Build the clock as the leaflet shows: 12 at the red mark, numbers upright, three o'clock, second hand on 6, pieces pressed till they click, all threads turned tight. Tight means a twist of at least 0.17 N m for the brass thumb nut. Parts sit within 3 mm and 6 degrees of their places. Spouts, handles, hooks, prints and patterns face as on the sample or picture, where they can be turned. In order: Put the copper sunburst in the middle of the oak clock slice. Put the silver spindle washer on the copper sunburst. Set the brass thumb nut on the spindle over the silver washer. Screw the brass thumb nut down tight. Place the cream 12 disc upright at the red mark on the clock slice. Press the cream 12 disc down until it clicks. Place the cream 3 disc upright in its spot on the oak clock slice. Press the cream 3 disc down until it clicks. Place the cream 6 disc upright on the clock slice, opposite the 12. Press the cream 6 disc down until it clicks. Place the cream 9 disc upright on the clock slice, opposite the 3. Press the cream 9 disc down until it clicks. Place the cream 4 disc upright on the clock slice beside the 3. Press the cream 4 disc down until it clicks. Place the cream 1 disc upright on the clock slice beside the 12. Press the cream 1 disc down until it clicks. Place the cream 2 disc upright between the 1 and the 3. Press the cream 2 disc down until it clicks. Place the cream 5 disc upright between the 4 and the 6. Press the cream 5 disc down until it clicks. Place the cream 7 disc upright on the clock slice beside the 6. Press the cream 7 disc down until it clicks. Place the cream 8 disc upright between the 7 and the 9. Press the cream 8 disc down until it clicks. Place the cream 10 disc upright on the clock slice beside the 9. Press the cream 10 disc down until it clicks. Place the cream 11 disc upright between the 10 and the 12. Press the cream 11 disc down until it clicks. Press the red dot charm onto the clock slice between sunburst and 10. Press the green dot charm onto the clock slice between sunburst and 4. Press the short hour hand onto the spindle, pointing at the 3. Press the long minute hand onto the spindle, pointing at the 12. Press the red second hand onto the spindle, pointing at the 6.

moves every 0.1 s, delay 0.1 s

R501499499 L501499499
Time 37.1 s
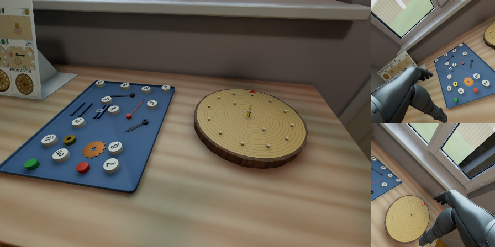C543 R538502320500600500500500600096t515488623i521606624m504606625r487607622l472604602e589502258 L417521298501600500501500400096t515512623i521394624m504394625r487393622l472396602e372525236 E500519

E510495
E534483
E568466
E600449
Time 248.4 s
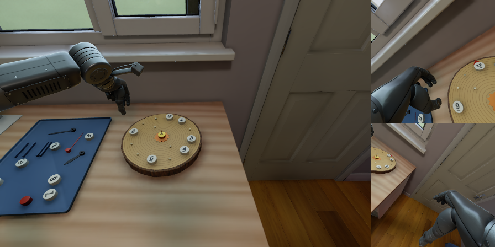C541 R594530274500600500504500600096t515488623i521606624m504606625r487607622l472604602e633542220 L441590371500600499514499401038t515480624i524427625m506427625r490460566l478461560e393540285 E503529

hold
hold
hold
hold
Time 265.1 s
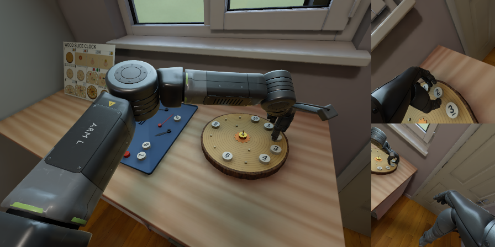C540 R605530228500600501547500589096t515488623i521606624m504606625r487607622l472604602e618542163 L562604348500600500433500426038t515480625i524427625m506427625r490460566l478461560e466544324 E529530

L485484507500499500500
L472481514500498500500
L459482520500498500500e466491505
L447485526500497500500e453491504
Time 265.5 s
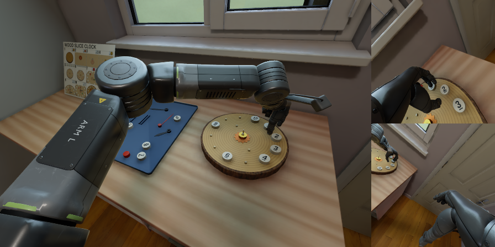C540 R605530228500600501547500589096t515488623i521606624m504606625r487607622l472604602e617542163 L554598352500600500434500425038t515480625i524427625m506427625r490460566l478461560e456541326 E529530

L441488529500497500500e450496503
L438492531500496500500e449502501
L437496532500496500500e449504498
L438498531500496500500e452505495
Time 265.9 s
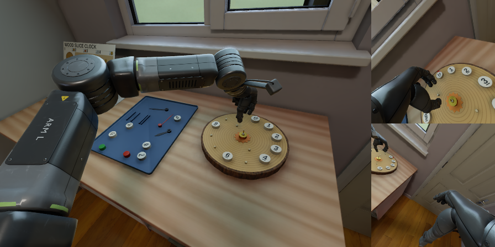C540 R605530228500600500547500589096t515488623i521606624m504606625r487607622l472604602e618542163 L533594363500600500437500422038t515480625i524427625m506427625r490460566l478461560e440540326 E529530

L438502531499497501500e456507493
L438504531500497500500e457509491
L437507532500496500500e460512490
L439510530500496500500e466512490
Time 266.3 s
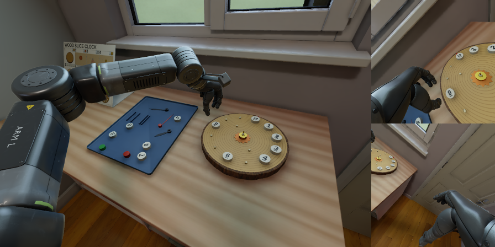C540 R605530228500600501547500589096t515488623i521606624m504606625r487607622l472604602e618542163 L508595376500600500441500419038t515480625i524427625m506427625r490460566l478461560e421543323 E529530

L441514530500496500500e471511490
L448520526500497500500
L456524522500498500500
L472524514
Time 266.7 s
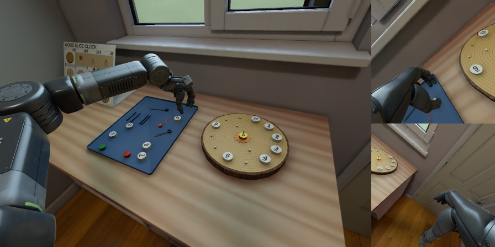C540 R605530228500600501547499589096t515488623i521606624m504606625r487607622l472604602e618542163 L484601388500600500445500416038t515480625i524427625m506427625r490460566l478461560e409548319 E529530

L485522506500499501500
L495515502
L499507500
hold
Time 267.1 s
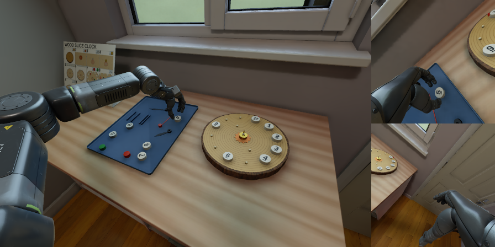C540 R605530228500600500547500589096t515488623i521606624m504606625r487607622l472604602e618542163 L476610392500600500446499416038t515480625i524427625m506427625r490460566l478461560e406553318 E529530

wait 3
L500499499
hold
L500499498
hold
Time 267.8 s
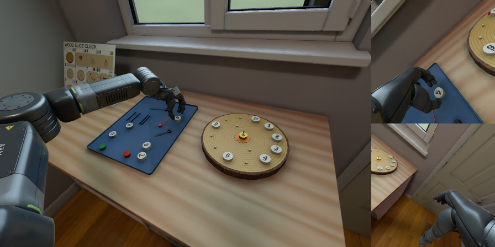C540 R605530228500600500547500589096t515488623i521606624m504606625r487607622l472604602e618542163 L476611391500600500446500416038t515480625i524427625m506427625r490460566l478461560e406553318 E529530

L500499499
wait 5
L499501499501500499500
L499503499
L499506499
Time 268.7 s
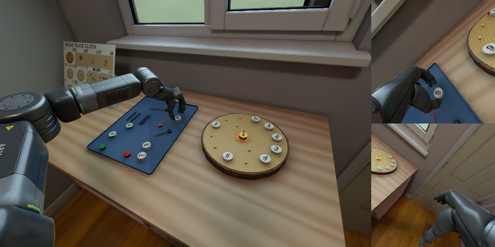C540 R605530228500600500547500589096t515488623i521606624m504606625r487607622l472604602e618542163 L477611391500600500446500416038t515480625i524427625m506427625r490460566l478461560e406553318 E529530

L499508500t500497500i500502500m500503500
L499508500t500495500i500505500m500505500
L500505500t500495500m500505500
L500501499t500495500i500505500m500506500
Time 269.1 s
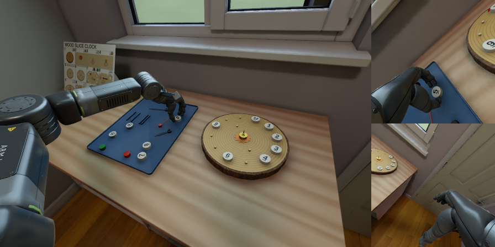C540 R605530228500600500547500589096t515488623i521606624m504606625r487607622l472604602e618542163 L476614391500600500446501416033t515478625i524429625m506429626r490460566l478461560e406554318 E529530

Lt500495500i500505500m500506500
Lt500495500i500505500m500506500
Lt500498499i500501500m500502499
Lt500493498i500501499m500503498r500500499
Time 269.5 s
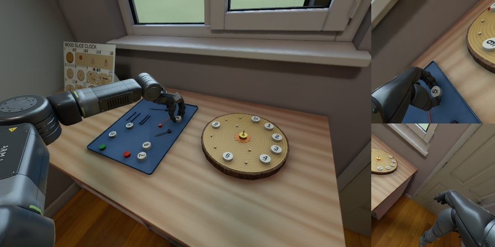C540 R605530228500600500547500589096t515488623i521606624m504606625r487607622l472604602e618542163 L476615391500600500446501416025t515475625i524434626m507435626r490460566l478461560e406554318 E529530

Lt501488497i499503499m500505498r500500497l501500497
Lt501485496i499506498m499507497
Lr500500497
Lr500500497l501500497
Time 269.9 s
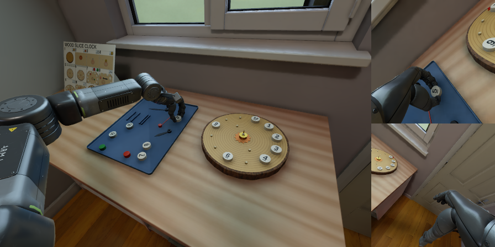C540 R605530228500600500547500589096t515488623i521606624m504606625r487607622l472604602e618542163 L476615391500600500446501416024t515473624i524434625m506434626r490460564l479461557e406554318 E529530

Lr500500497
L500497499r500500497
L500491499r500500497l500500498
L500482499
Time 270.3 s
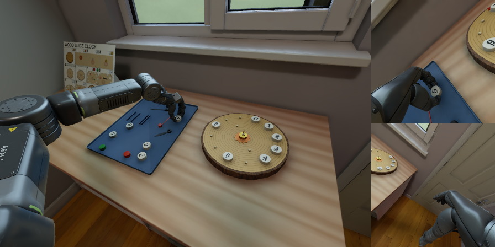C540 R605530228500600500547500589096t515488623i521606624m504606625r487607622l472604602e618542163 L476615391500600500446501416023t516473624i524434625m506435625r490460561l480461555e406554318 E529530

L505475492500503500500e498489498
L514469481500508500500t500487497r500499498l500499498
L524471469500514500500
L533475460500519500500
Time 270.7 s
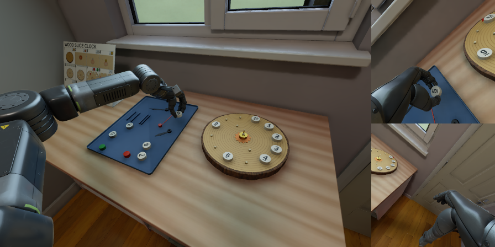C540 R605530228500600500547500589096t515488623i521606624m504606625r487607622l472604602e618542163 L479606388500600501442501418023t516473624i524434625m506435625r491460558l479461553e405551317 E529530

L538482454500521500500r499499499l500499499
L540487451500522500500e509493504
L541491450499523500500e511494505
L541493450499523500500r500498499l500499500e516494507
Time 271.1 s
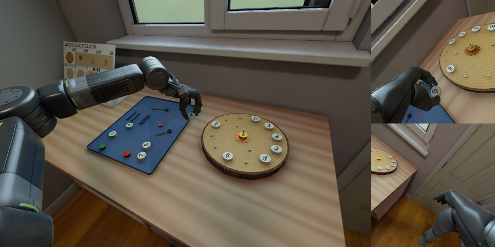C540 R605530228500600500547500589096t515488623i521606624m504606625r487607622l472604602e618542163 L496598368500600501419501441024t515473624i524434625m506435625r490459557l478459551e408547318 E529530

L540496450499523500500e518497508
L541497450500523499500e521498509
L540501450500523499500e525500510
L540503450500523500500e528498510
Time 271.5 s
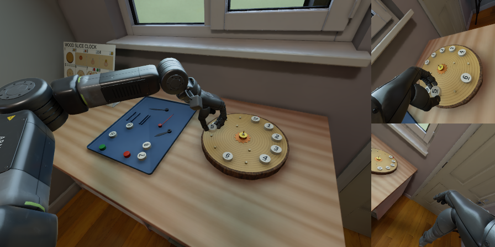C540 R605530228500600500547500589096t515488623i521606624m504606625r487607622l472604602e618542163 L514596348501600500404501471024t515473624i524434625m506435625r490457556l478458551e416546322 E529530

L538506453499522500500
L534509458499519500500
L526513467499514499500
L515516480500509499500
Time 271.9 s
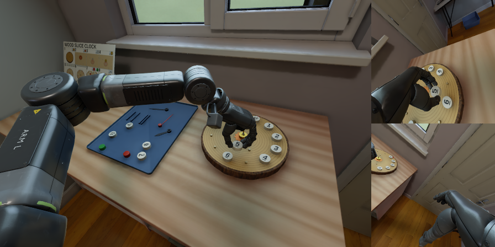C540 R605530228500600501547500589096t515488623i521606624m504606625r487607622l472604602e618542163 L527599331500600500400500497024t515473624i524434625m506435625r490457556l478458551e426547325 E529530

L506514491
L501509497
L499504499
hold
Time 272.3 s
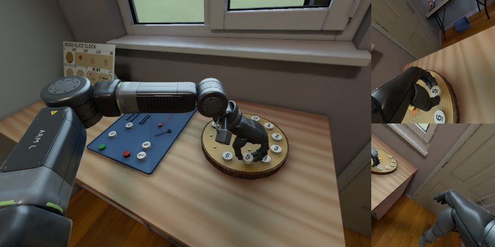C540 R605530228500600501547500589096t515488623i521606624m504606625r487607622l472604602e618542163 L532605326501600500400501505024t515473624i524434625m506435625r490457556l478458551e430550326 E529530

hold
L499499500500501500500
hold
L499499500500500500500
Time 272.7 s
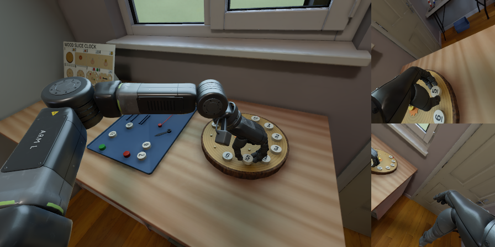C540 R605530228500600501547500589096t515488623i521606624m504606625r487607622l472604602e618542163 L532605326501600500400501506024t515473624i524434625m506435625r490457556l478458551e430550327 E529530

hold
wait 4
L498499500
hold
hold
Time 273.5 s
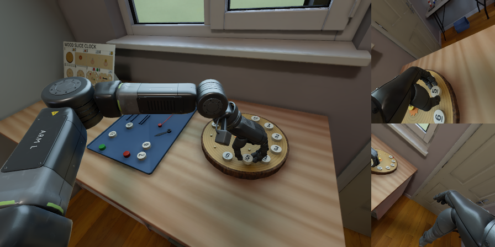C540 R605530228500600501547500589096t515488623i521606624m504606625r487607622l472604602e618542163 L532605326500600500400500505024t515473624i524434625m506435625r490457556l478458551e430550327 E529530

hold
L497501499500499500500
L496502498500497500500
L497504499
L498504500e501499500
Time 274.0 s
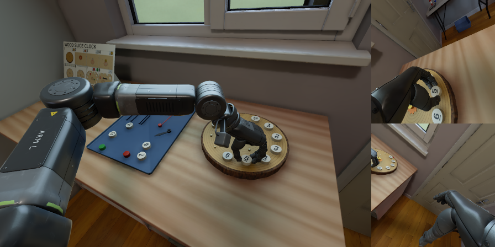C540 R605530228500600501547500589096t515488623i521606624m504606625r487607622l472604602e618542163 L531606326500600500400500503024t515473624i524434625m506435625r490457556l478458551e429550326 E529530

L499504500e501498500
L499504500
hold
hold
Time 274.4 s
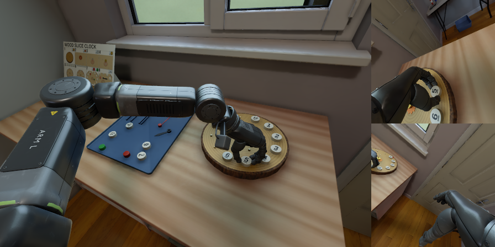C540 R605530228500600501547500589096t515488623i521606624m504606625r487607622l472604602e618542163 L531608326500600500400500503023t515473624i524434625m506434625r490457556l478458551e429550326 E529530

hold
L498499499t500494498i499503499m500504499
L498498499t500501500i500501500m500501500
Li500499500m500499500
L498497500t500502500i500499500m500499500
L498495500t500502500i500498500m500498500
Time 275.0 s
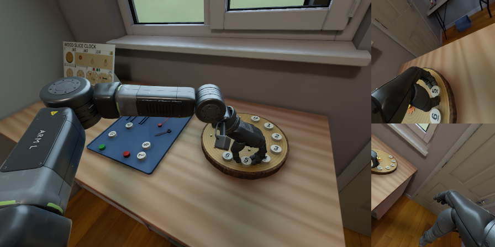C540 R605530228500600501547500589096t515488623i521606624m504606625r487607622l472604602e618542163 L531608326500600500400500503027t515474624i524432625m506432626r490457556l478458551e429550326 E529530

L499493500t500503500i500498500m500498500
L499492499t500503500i500497500m500497499
L499491499t500497500i500502500m501504499r500502510l501503509
L499493500t500491500i500509500m501506500
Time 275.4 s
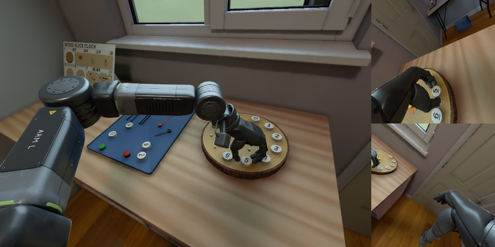C540 R605530228500600501547500589096t515488623i521606624m504606625r487607622l472604602e618542163 L531606326500600500400500503031t515477624i524430625m506430626r490457556l478458551e429549326 E529530

L499495500m500508500
L499497500t501495499i500502499m500502499r500500502l500500501
L499497500t500499500i500501500m500502500r500500501l500499500
Lt500501500m500500501
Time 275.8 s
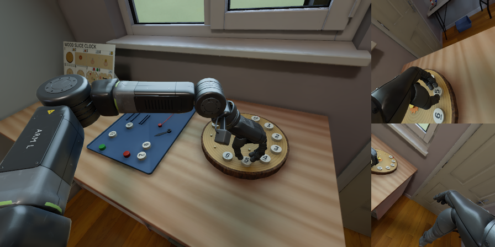C540 R605530228500600501547500589096t515488623i521606624m504606625r487607622l472604602e618542163 L531604326500600500400500503016t515468624i524438625m506437625r490459566l479461560e429549326 E529530

L499499499t500496499i500503500m500503500r500500499
L499501499t500499500i500501500m500502500r500501500
hold
L499502500t500496499i499502499m500503499r500500499l500500499
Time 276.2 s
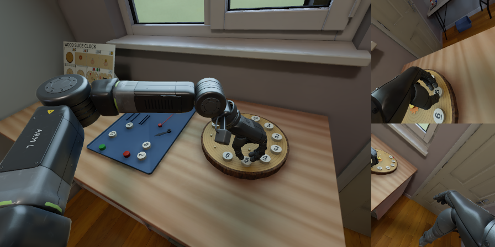C540 R605530228500600501547500589096t515488623i521606624m504606625r487607622l472604602e618542163 L531604326500600500400500503013t515467624i524438625m506439625r490460565l479460559e429549326 E529530

L499503500t500500501i500501500m500501500r500499500l500501500
L499504500t500497499i500502499m500502499
L499505499t501493498i500503499m500503499r500499498l500500498
L499506499t500501500i500499500m500499500r500500501l501500500
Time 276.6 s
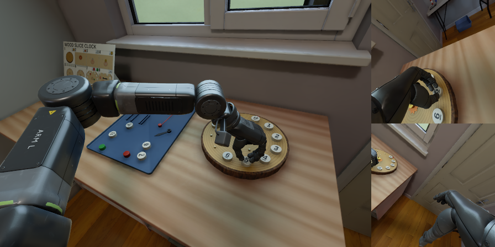C540 R605530228500600501547500589096t515488623i521606624m504606625r487607622l472604602e618542163 L531606326500600500400500503011t515466624i524440625m506440625r490459566l479461559e429549326 E529530

L498508499t500497499i500500501m500501500r500501500
L498509499t501492498i500501500m500502499r500500498l500499498
L498511500500500501500t501488497i500502500m500503499l500500497
L498512500r500500497
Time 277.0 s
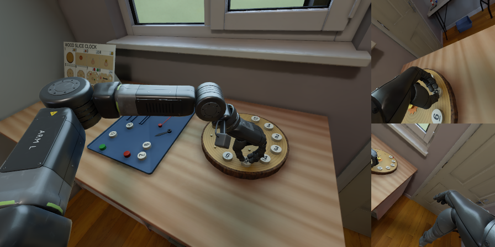C540 R605530228500600501547499589096t515488623i521606624m504606625r487607622l472604602e618542164 L532606326502600500400502502008t515466624i523442624m506443624r490459564l479460558e430550327 E529530

Lr500500497l501499498
Ll501499498
Lt502490497r500500497l501499498
Lt502491497i500501500r500500497l500500498
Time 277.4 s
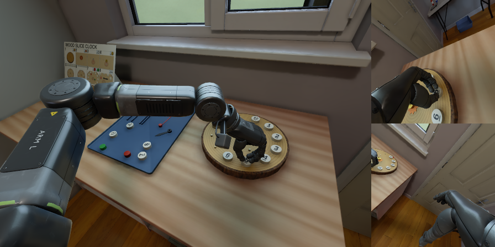C540 R605530228500600501547499589096t515488623i521606624m504606625r487607622l472604602e618542164 L532606326502600500400502502006t514465624i523442624m506445623r490459561l479460555e430551327 E529530

L498509500t501492498i500500501m500499501l500500498
L498502500r500499497l500500498
L498498500t501494498i500498501m500497501r500500499l500500499
L498495499t501503499i500493501m500492501r500500502l500500502
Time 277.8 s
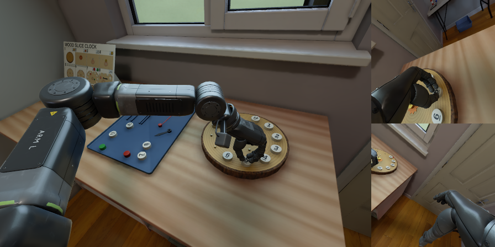C540 R605530228500600501547500589096t515488623i521606624m504606625r487607622l472604602e618542163 L531606326501600500400501502006t515464624i523442624m506444624r491459557l479460552e430550327 E529530

L499494499t500512501i501487501m500485502r500501507l500501506
L499494499t500517501i500487500m500485501r499501506l500501505
Lt500513501i500491500
L498497500r500500502l500500502
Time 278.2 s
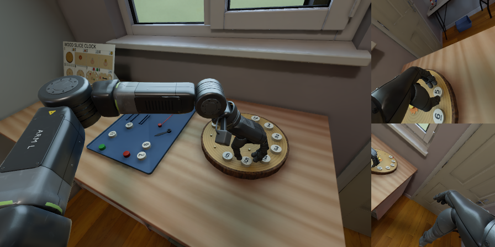C540 R605530228500600501547500589096t515488623i521606624m504606625r487607622l472604602e618542163 L531604326500600500400500503031t515476624i524429625m506429625r490460563l479461557e429549326 E529530

Lr500500502
Ll500500502
hold
hold
Ll501500500
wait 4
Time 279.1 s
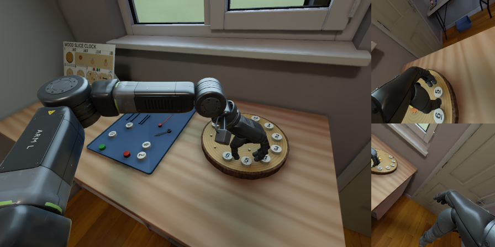C540 R605530228500600501547500589096t515488623i521606624m504606625r487607622l472604602e618542163 L531604326500600500400500503038t515480624i524427625m506427625r490460566l479461559e429549326 E529530

L499497499
L497495500500499500500
L490490501500494500500e492491497
L481487503500488500500e481487494
L466485506500479500500
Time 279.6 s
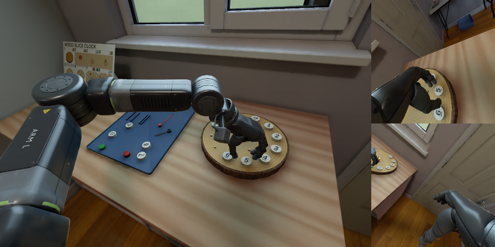C540 R605530228500600501547500589096t515488623i521606624m504606625r487607622l472604602e618542163 L527601326500600500400500494038t515480624i524427625m506427625r490460566l479461559e425546325 E529530

L452487509500470500500
L440489512500462500500
L434492513500458500500
L431496513500455500500e452505473
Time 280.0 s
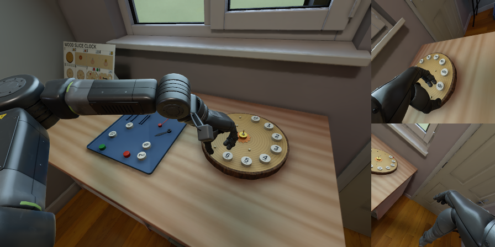C540 R605530228500600501546500589096t515488623i521606624m504606625r487607622l472604602e618542163 L509597330500600500411500454038t515480624i524427625m506427625r490460566l479461559e411544319 E529530

L431499513500455501500e456506472
L431502514500455501500e462510473
L430504515500454501500e467512473
L430509514500454501500
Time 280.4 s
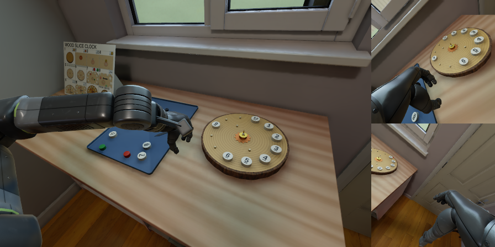C540 R605530228500600501547499589096t515488623i521606624m504606625r487607622l472604602e618542163 L481597336501600500456501410038t515480624i524427625m506427625r490460566l479461559e392547308 E529530

L432511514500456501500
L440517512499461501500
L448521510499467501500
L465523507499477502500
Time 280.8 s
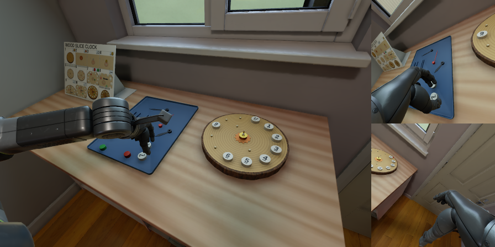C540 R606530228500600501547499589096t515488623i521606624m504606625r487607622l472604602e618542163 L455603341501600500514500401038t515480624i524427625m506427625r490460566l479461559e381554298 E529530

L480522504500487502500
L493515502500495501500
L498508501
L500502500
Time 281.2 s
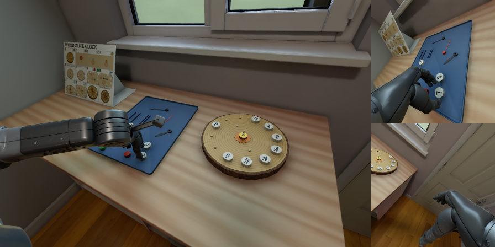C540 R606530228500600501547499589096t515488623i521606624m504606625r487607622l472604602e618542163 L447610342500600500531500405038t515480624i524427625m506427625r490460566l479461559e379557295 E529530

hold
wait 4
L501500500
hold
hold
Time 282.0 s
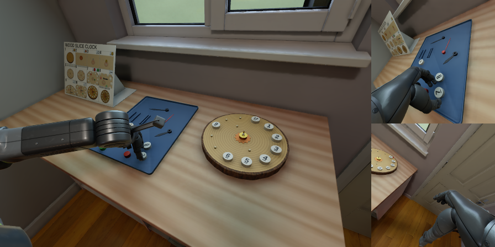C540 R606530228500600501547499589096t515488623i521606624m504606625r487607622l472604602e618542163 L447611342500600500530500405038t515480624i524427625m506427625r490460566l479461559e379557295 E529530

hold
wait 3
L500499500500498500500
L500499501500495500500
L500499501500489500500
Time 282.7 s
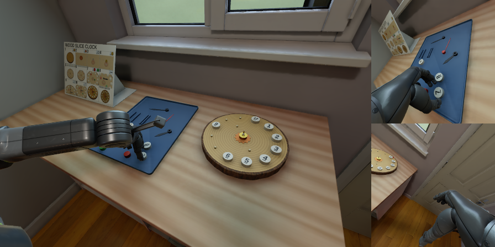C540 R606530228500600501547499589096t515488623i521606624m504606625r487607622l472604602e618542163 L447611342500600500532500405038t515480624i524427625m506427625r490460566l479461559e379557295 E529530

L500499500500484500500
L500500500500481500500
L500500500500481500500e516492517
L500500501500486500500
